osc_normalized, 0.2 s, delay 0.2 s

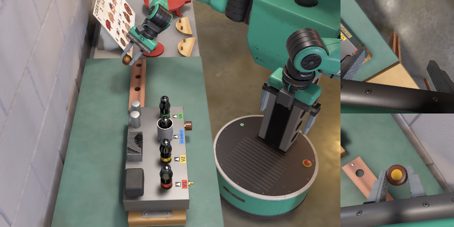R 520 -454 213, 61 -29 -74, 19 -85 49, 33. L 590 219 423, 0 0 -100, 0 100 0, 110. Base. Camera 1235 416 1094, -51 -46 -73, -67 74 -1

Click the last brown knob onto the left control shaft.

[0.056, 0.276, 0.052, -0.156, 0.046, 0.139, 0.98, 0.000, 0.000, 0.000, 0.000, 0.000, 0.000, -1.00, 0.000, 0.000, 0.000]
